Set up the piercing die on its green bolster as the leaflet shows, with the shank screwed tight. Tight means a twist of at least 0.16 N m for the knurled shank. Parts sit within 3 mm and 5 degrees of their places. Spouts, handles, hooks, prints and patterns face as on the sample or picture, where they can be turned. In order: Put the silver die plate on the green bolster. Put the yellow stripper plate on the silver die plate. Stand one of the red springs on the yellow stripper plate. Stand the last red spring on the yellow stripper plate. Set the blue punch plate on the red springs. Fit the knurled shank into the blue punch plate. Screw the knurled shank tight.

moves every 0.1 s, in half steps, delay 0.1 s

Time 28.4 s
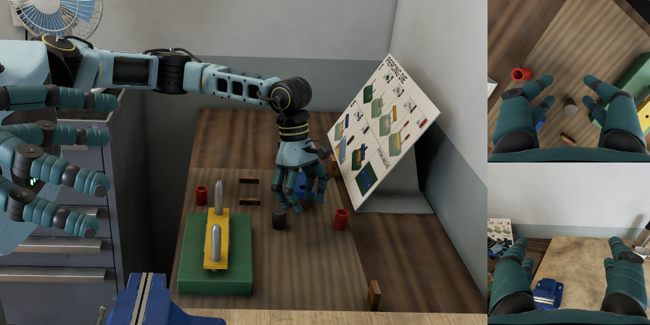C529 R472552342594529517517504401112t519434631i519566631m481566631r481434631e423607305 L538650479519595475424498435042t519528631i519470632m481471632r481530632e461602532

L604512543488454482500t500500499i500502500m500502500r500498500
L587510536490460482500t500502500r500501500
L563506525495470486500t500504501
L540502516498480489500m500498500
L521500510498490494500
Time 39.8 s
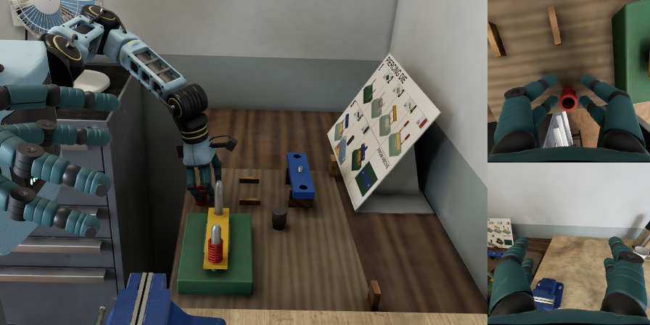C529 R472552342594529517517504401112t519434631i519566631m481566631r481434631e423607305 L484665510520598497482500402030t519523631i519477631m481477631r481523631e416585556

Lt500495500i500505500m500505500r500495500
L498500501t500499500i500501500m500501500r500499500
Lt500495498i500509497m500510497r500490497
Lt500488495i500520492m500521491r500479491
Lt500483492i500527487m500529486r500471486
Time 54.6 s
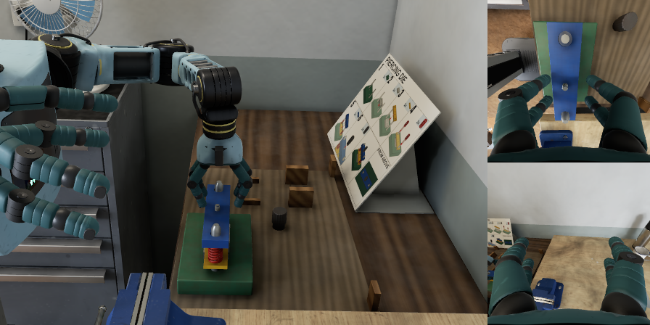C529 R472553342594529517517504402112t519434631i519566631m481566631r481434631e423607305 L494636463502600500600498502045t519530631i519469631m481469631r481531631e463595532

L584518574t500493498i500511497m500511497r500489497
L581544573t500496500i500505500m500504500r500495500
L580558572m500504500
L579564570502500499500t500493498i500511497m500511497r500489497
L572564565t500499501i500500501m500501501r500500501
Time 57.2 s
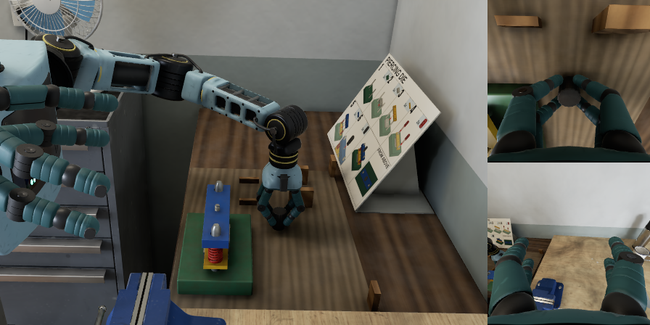C529 R472552342594529517517504401112t519434631i519566631m481566631r481434631e423607305 L524667489500600500600500502012t519513632i519485631m481486631r481515631e461604531

Li500504500m500500499r500496500
Lt500498499i500501500m500503499r500499500
Lt500491497i500507497m500511496r500492497
Lt500486495i500515493m500519492r500484493
Lt500484493i500521489m500523489r500479489
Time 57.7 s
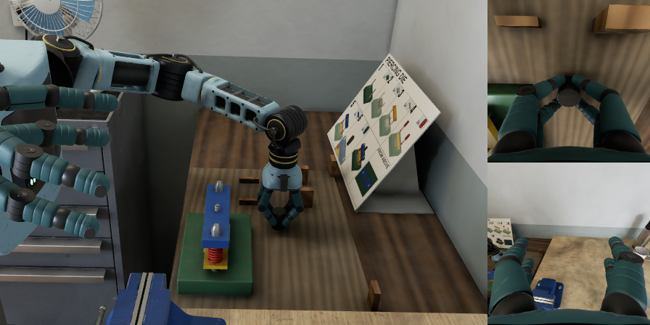C529 R472552342594529517517504402112t519434631i519566631m481566631r481434631e423607305 L525667489500600500600500502007t519511631i519488631m481487631r481513631e461604531

hold
L497492499
L497482499
L494468499500496500500
L488456493500488500500
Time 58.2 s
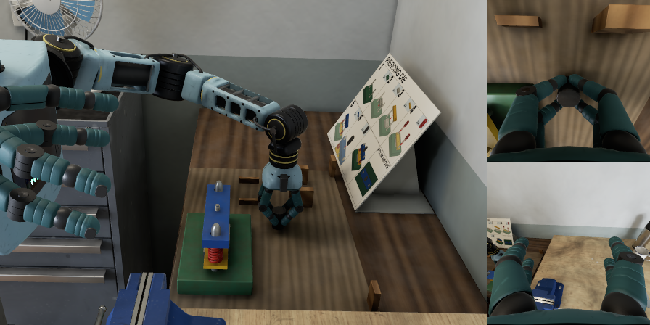C529 R472552342594529517517504401112t519434631i519566631m481566631r481434631e423607305 L524666489500600500600500502002t520507630i519489630m481491630r481510630e461603531

L477444484500472500500
L466434475500458500500
L455422465500442500500
L445412458500432500500e498472511
L439404452500424500500
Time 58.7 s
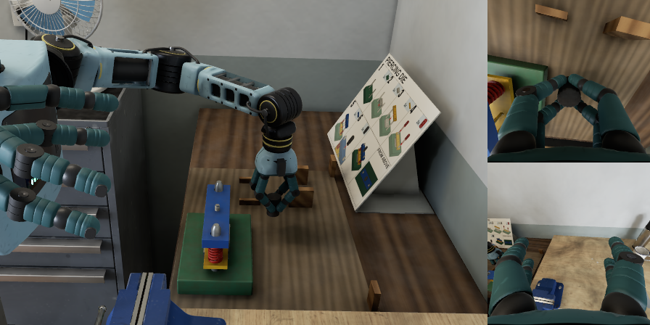C529 R472552342594529517517504401112t519434631i519566631m481566631r481434631e423607305 L520654485500600500597500524001t520507630i519490630m481492630r481509629e460600533

L438400450498420501500
L437404449498418501500
L433412447498418501500
L432430445499418503500e517468489
L429456444499420503500e517474486
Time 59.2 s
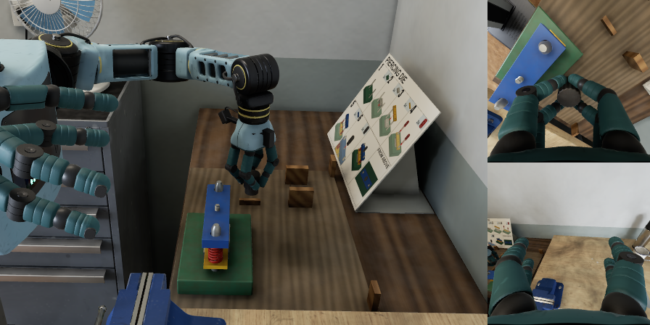C529 R472552342594529517517504401112t519434631i519566631m481566631r481434631e423607305 L507634474501600500567499574001t520507630i519490630m481492630r481509629e461595534

L433482447499428503500e516484484
L439502452498440501500
L454512464498456501500
L466514475498470501500
L480510485498482501500
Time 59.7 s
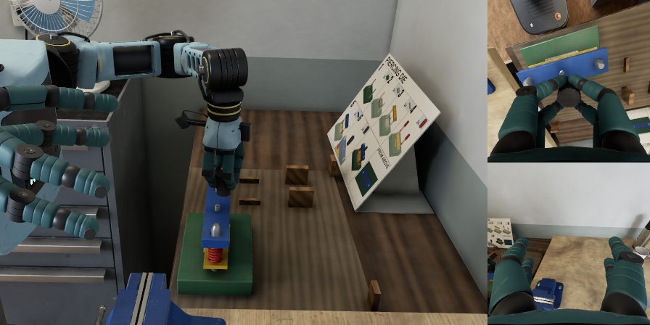C529 R472552342594529517517504401112t519434631i519566631m481566631r481434631e423607305 L494630463501600501523499597001t520507630i519490630m481492630r481509629e464592531

hold
L494500499
hold
hold
hold
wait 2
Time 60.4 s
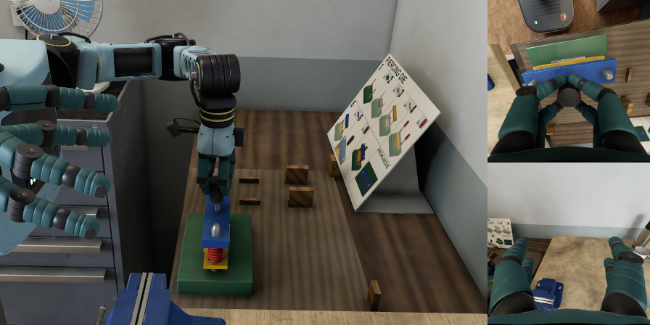C529 R472552342594529517517504402112t519434631i519566631m481566631r481434631e423607305 L492632461500600500516500599001t520507630i519490630m481492630r481509629e464593530

L499498503
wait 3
L497500502500492500500
L497500499500484500500
L497502499500474500500
L497506499500468500500
L497514499500472500500
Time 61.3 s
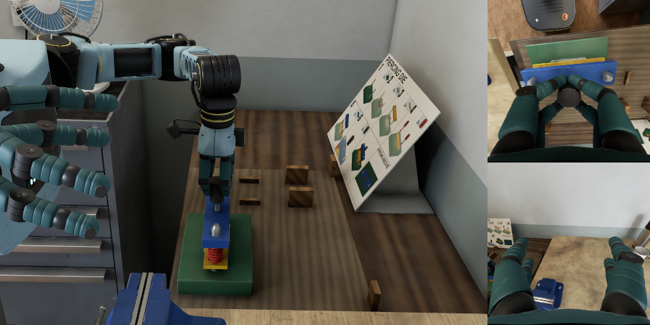C529 R472552342594529517517504402112t519434631i519566631m481566631r481434631e423607305 L492632461500600500508500600001t520507630i519490630m481492630r481509629e464593530

L496522501
L496522501
L497520502
L498514501
hold
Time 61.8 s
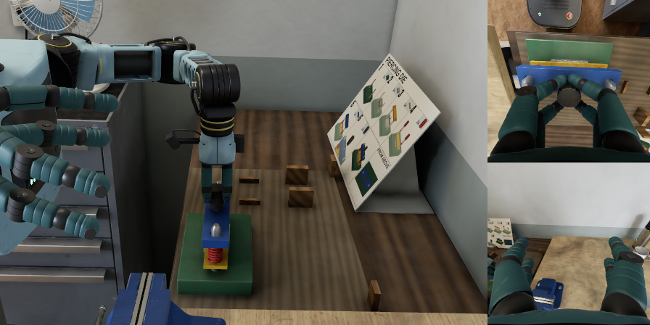C529 R472552342594529517517504401112t519434631i519566631m481566631r481434631e423607305 L491636461500600500495500600001t520506630i519490630m481493630r481509629e464595531

hold
L496502501500550500500t498486493i500523488m500522487r500478488
L496502501500600500500t498480488i500531479m500530479r500470480
L496502501500636500500t498479487i500532478m500531478r500468479
L496502501500648500500i500532478m500531478
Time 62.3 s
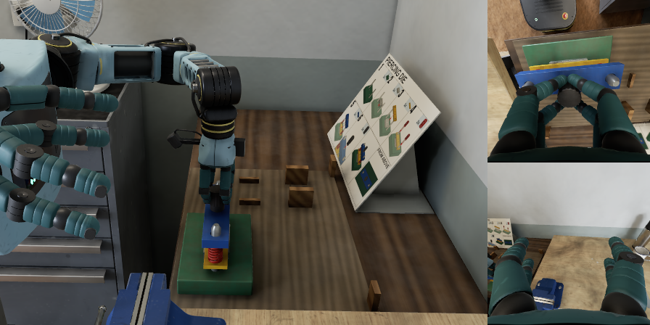C529 R472552342594529517517504402112t519434631i519566631m481566631r481434631e423607305 L492637461500600500519500598000t521506629i519491629m481493629r481509629e464595531

L497500502500650500500
L497500502500650500500
L497500502500650500500
L497500502499650498500e499490503
L497500502499650498500
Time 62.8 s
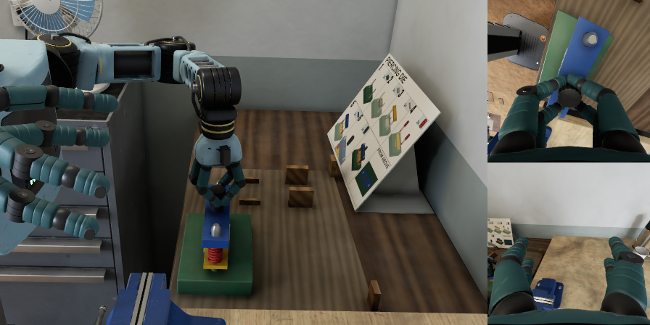C529 R472552342594529517517504402112t519434631i519566631m481566631r481434631e423607305 L491637461499600500596501527000t521505629i519491629m481495629r481508629e464594531

L498500501499650498500
L498500501501650497500
L498500501501650497500
L498500501500650500500
L497500499500650500500
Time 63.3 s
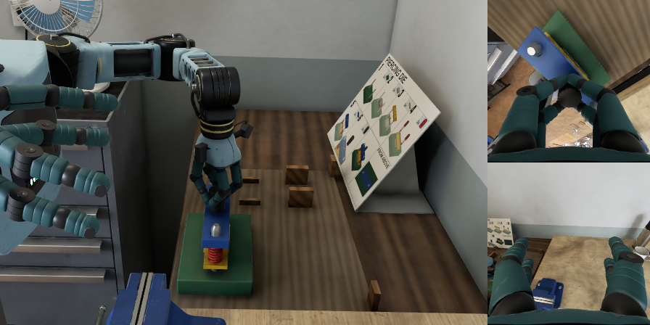C529 R472552342594529517517504402112t519434631i519566631m481566631r481434631e423607305 L491637461500600500566500425000t521505629i519491629m481495629r481508629e464593531

L497500499500650500500
L497500499499650498500
L497500499500650500500e499494503
L496500498500650500500
L496500498500650500500
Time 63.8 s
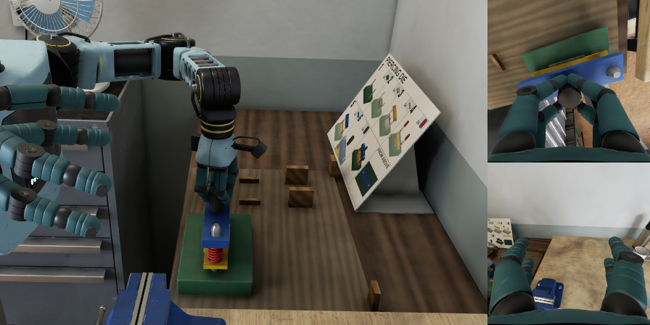C529 R472552342594529517517504401112t519434631i519566631m481566631r481434631e423607305 L492637461500600500461500408000t521505629i519491629m481495629r481508629e464592531

L496500498500650500500
L496500498500650500500
L494500499500650500500
L494500499500650500500
L494502499500650500500r500470479e499492503
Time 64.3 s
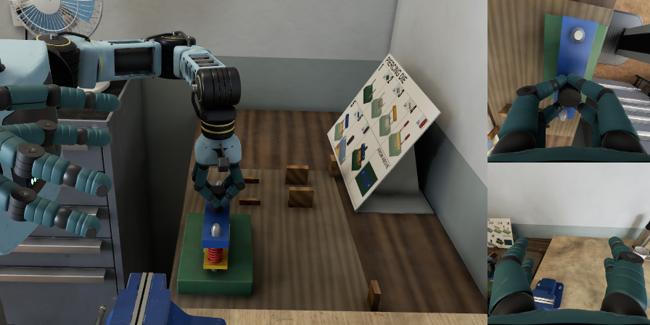C529 R472552342594529517517504401112t519434631i519566631m481566631r481434631e423607305 L492637461500600500400500496000t521504629i519491629m481495629r481508629e464592531

L494502499500650500500t498488492i500524486m500521486r500478486
L494502499501634502500t498502499i500505497m500502497r500496497
L493502500501550502500t498513503i500492502m500488502r500509502
L494502502501456502500t498514503i500490502m500486502r500511502
L494502502500386500500t498515503i500489502m500485503r500512503
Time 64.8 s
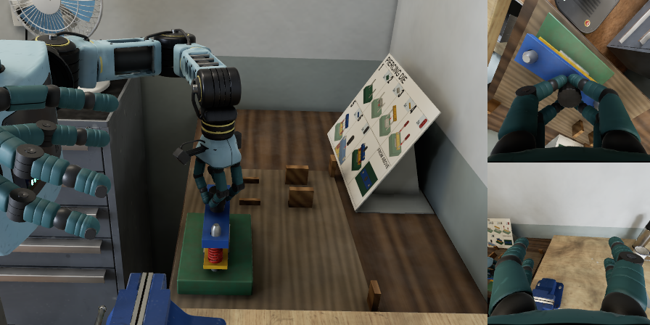C529 R472552342594529517517504401112t519434631i519566631m481566631r481434631e423607305 L492637461500600500436500577006t520511629i519489629m481491629r481511629e464591532

L496500501500358500500t498510501i500490501m500487502r500511502
L497500499500350500500t499502500i500497500m500495501r500504501
L498500501498350501500t500498500m500501500r500499500
L498500501497350499500i500502500
L499498503499350498500e498498504
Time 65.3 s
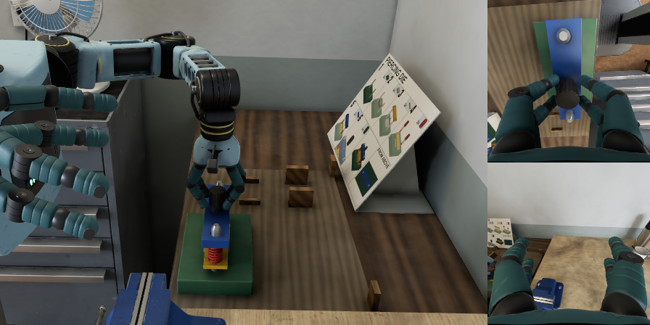C529 R472552342594529517517504402112t519434631i519566631m481566631r481434631e423607305 L491638461499600500400500494026t518521631i519479631m481478631r481521631e464592531

L497498502500350500500
L498498501500350500500
L498500501500350500500
L498500501500350500500
L498500501500350500500
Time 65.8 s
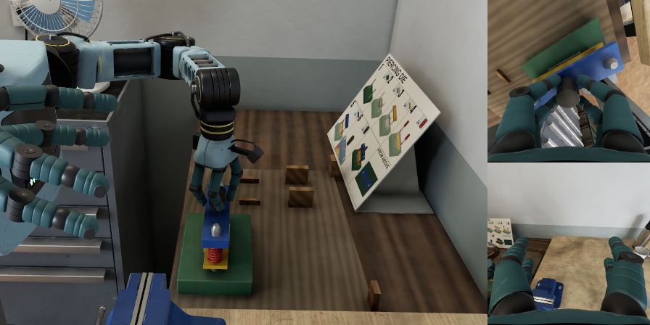C529 R472552342594529517517504402112t519434631i519566631m481566631r481434631e423607305 L491638461500600500473500404023t519519631i519481631m481480631r481519631e464592531

L498500501500352500500
L498498501500352500500
L498498501500350500500
L497500502500350500500e500498500
L497500502500350500500
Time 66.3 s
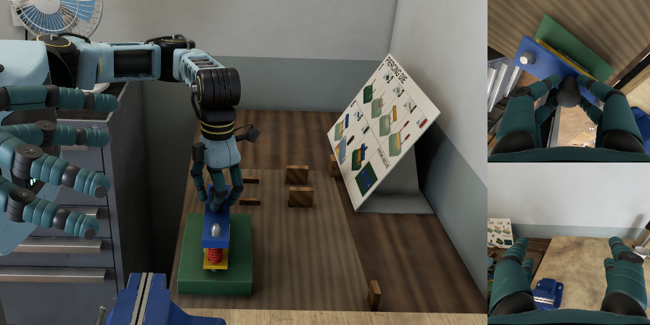C529 R472552342594529517517504402112t519434631i519566631m481566631r481434631e423607305 L492637461500600500567500425023t519519631i519481631m481480631r481519631e464594531

L497500502500350500500
L498500501500350500500
L498500501500350500500
L498500501500350500500t500494500i500505500m500505500r500494500
L498498501500350500500
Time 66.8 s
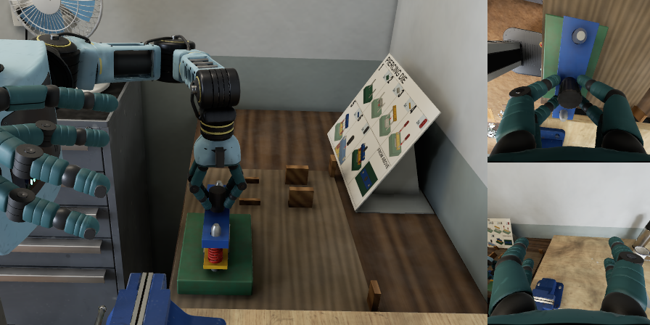C529 R472552342594529517517504402112t519434631i519566631m481566631r481434631e423607305 L491638461500600500596500528023t519519631i519481631m481480631r481519631e464594531

L498498501498366501500t500494500i500505500m500505500
L498500501498450501500t500494500i500505500m500506500r500494500
L497500502500546500500t500499500i500505500m500505500r500500499
L497500502500614500500i500505500m500505500r500501500
L496500501499642498500i500506500m500500499e499488503
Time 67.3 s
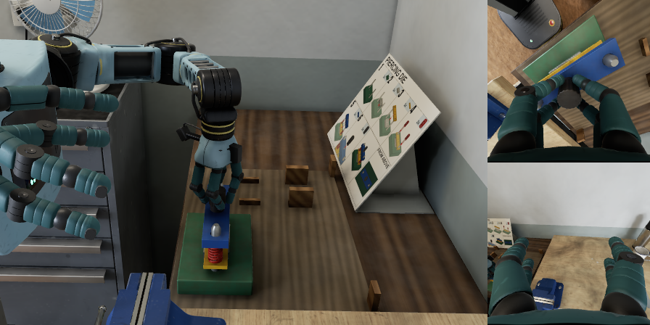C529 R472552342594529517517504402112t519434631i519566631m481566631r481434631e423607305 L492638461500600500561500579009t519512632i519487631m481487631r481513632e464595531

L498500501500648500500t500493498i500507497m500508497r500490497
L498500501499650498500t500483492i500520489m500521489r500475488
L498500501500650500500t500475486i500531479m500532479r500464477
L498498501499650498500t499475485i500534475m500534476r500464475
L497498499501650497500
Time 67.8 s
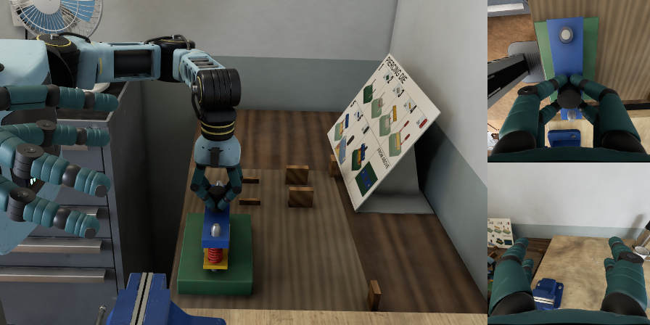C529 R472552342594529517517504401112t519434631i519566631m481566631r481434631e423607305 L491638461499600500598501482002t520508630i519491630m481492630r481510630e464594531

L498496501501650497500r500468478
L497496499500650500500t498480488
L497496499500650500500m500530478
L497496499500650500500
L497496499499650498500
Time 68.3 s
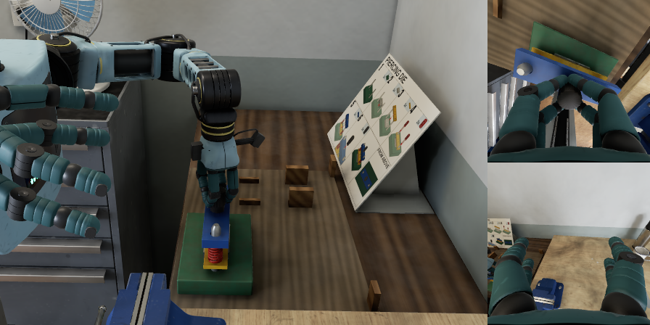C529 R472552342594529517517504401112t519434631i519566631m481566631r481434631e423607305 L491638461499600500527500404000t521506629i519492630m481494629r481508629e464593531

L496496498499650498500
L496496498499650498500
L496496498500650500500e501490502
L496496498500650500500
L494496499500650500500
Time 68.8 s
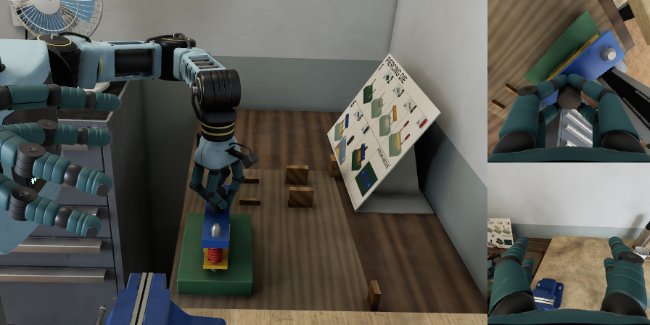C529 R472552342594529517517504401112t519434631i519566631m481566631r481434631e423607305 L492638461500600500418500443000t521506629i519491630m481494629r481508629e464592531

L494496499500650500500
L494496499500650500500
L494496499500652500500i500533477
L494496499500652500500t498487493i500524485m500521486r500477486
L493496500500642500500t498501499i500506496m500503497r500495497
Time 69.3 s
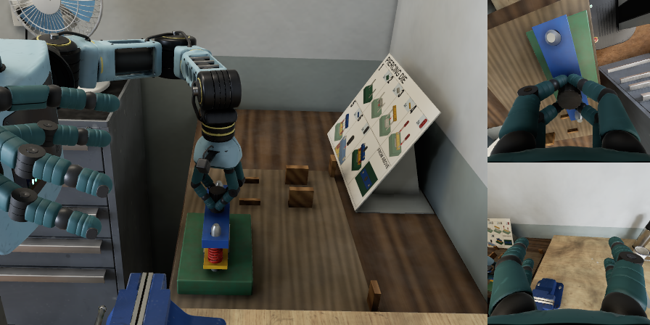C529 R472552342594529517517504401112t519434631i519566631m481566631r481434631e423607305 L492638461500600500408500539000t521506629i519491630m481494629r481508629e464591531

L494496502500600500500t498512502i500491501m500489502r500509501
L494496502500552500500t498513502i500490501m500487502r500511502
Lt499514502i500489501m500486502r500512502
Lt499508502i500491501m500488502r500510502
Lt500502500i500497500m500495500r500504500
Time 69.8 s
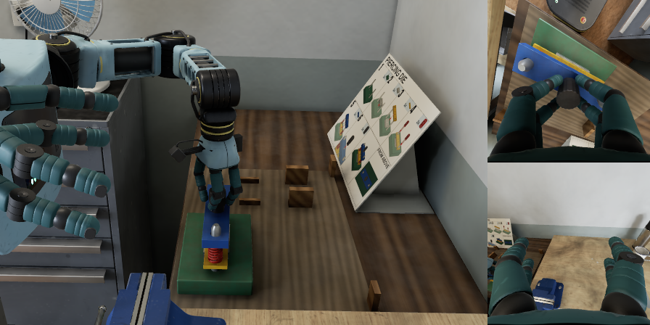C529 R472552342594529517517504401112t519434631i519566631m481566631r481434631e423607305 L491638461500600500452500588020t519518631i519482631m481483631r481517631e463591532

Lt500498500i500501500m500500501r500499500
Lm500503500
L498500501500492500500
L498498501500450500500
L498498501500404500500e502496499
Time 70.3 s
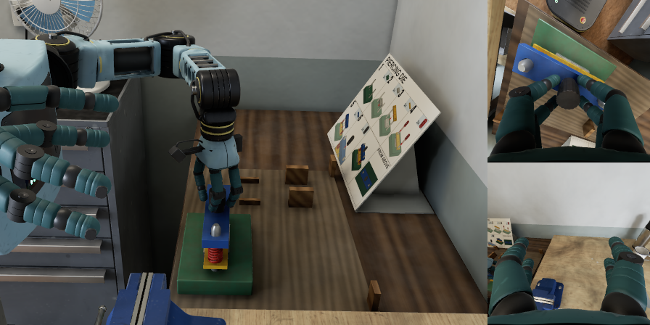C529 R472553342594529517517504402112t519434631i519566631m481566631r481434631e423607305 L491638461500600500451500587023t519519631i519480631m481480631r481519631e464591532

L498498501500368500500
L498500501500356500500
L497500502498352501500
L497500502498350501500
L497498502500350500500
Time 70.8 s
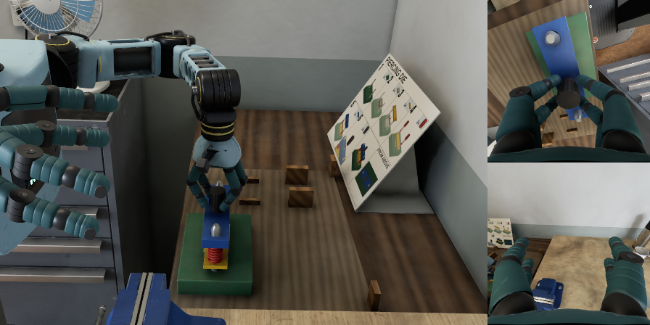C529 R472552342594529517517504402112t519434631i519566631m481566631r481434631e423607305 L491638461500600500401500517022t519519631i519481631m481481631r481519631e464591531

L498498501500350500500
L498500501500350500500
L498500501500350500500e500500500
L498500501500350500500
L498498501500350500500
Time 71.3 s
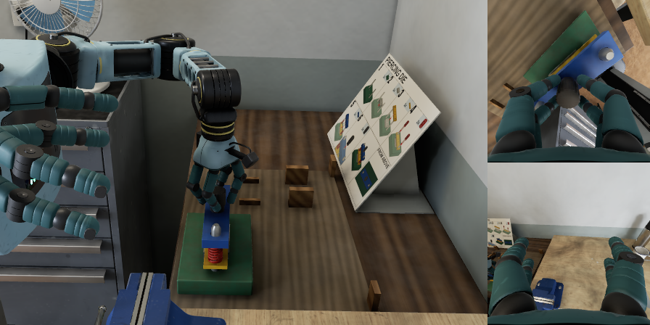C529 R472552342594529517517504402112t519434631i519566631m481566631r481434631e423607305 L491638461499600500442499418022t519519631i519481631m481481631r481519631e464593531

L498500501500350500500
L498500501500350500500
L498500501500350500500
L497498502500350500500
L497498502500350500500e500500500
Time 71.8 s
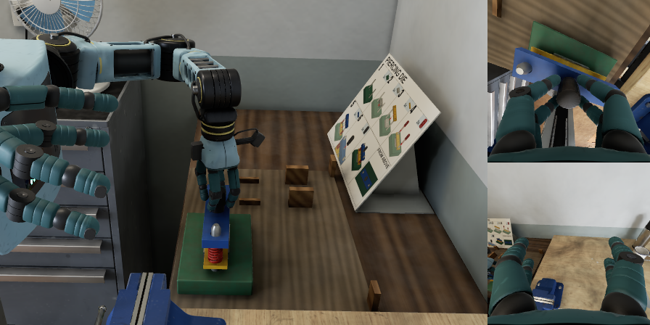C529 R472552342594529517517504402112t519434631i519566631m481566631r481434631e423607305 L492638461500600500549500413022t519519631i519481631m481481631r481519631e463593531

L497500502500350500500
L498500501500350500500
L498500501500350500500
L498498501500350500500
L498498501500350500500t500495500i500505500m500506500r500495500
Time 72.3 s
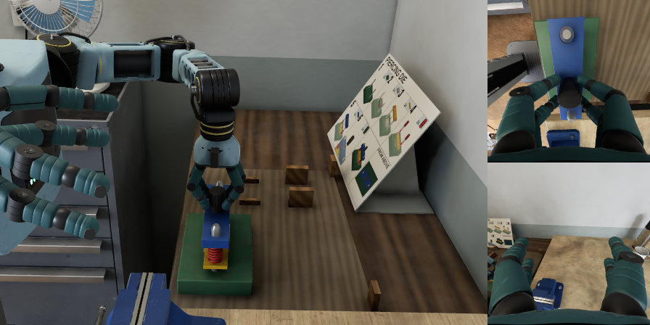C529 R472552342594529517517504402112t519434631i519566631m481566631r481434631e423607305 L491638461500600500600500506022t519519631i519481631m481481631r481519631e463594531

L498500501498352501500
L498500501498368501500t500495500i500505500m500506500r500495500e500502500
L498500501500450500500t500495500i500505500m500506500r500495500
L498500501500544500500t500495500i500505500m500506500r500500499
L497500502500614500500t500499500i500505500m500501500r500501500
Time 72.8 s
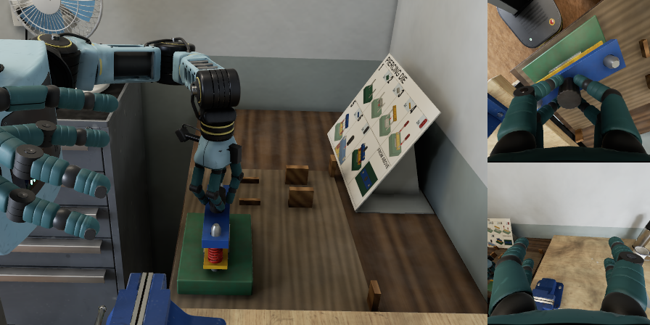C529 R472552342594529517517504401112t519434631i519566631m481566631r481434631e423607305 L492638461500600500553500585012t519514631i519486631m481486632r481514631e464595531

L497500502500640500500t500496498i500507497m500507497r500492497
L497500502500648500500t499487493i500520489m500521489r500476489
L498500501500650500500t499478488i500531480m500533479r500465479
L498498501500650500500t499476486i500533477m500535475r500464476
L497496499501650497500t499478487
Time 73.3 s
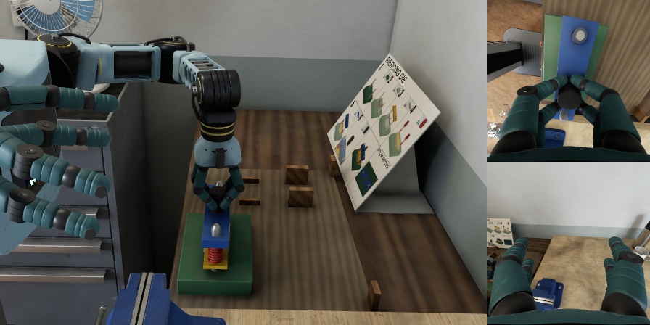C529 R472552342594529517517504402112t519434631i519566631m481566631r481434631e423607305 L491638461499600500600501505001t519509629i519491630m481491630r481510630e463595531

L497496499501650497500t499481489
L497496499501650497500r500467477e501488502
L497496499500650500500
L497496499500650500500
L497496499500650500500
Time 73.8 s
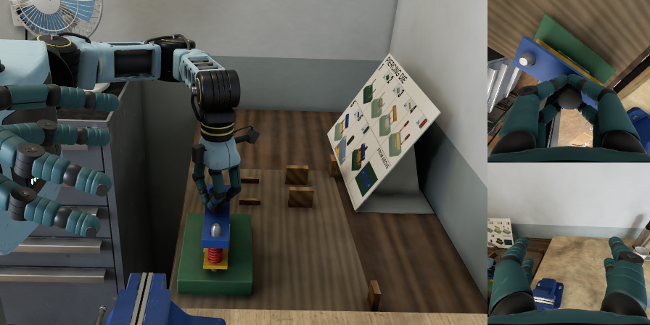C529 R472552342594529517517504401112t519434631i519566631m481566631r481434631e423607305 L491639461500600500548500412000t521505628i519492629m481493630r481510630e463593531

L497496499499650498500
L496496498499652498500
L496496498499652498500
L496496498499650498500
L494496499499650498500
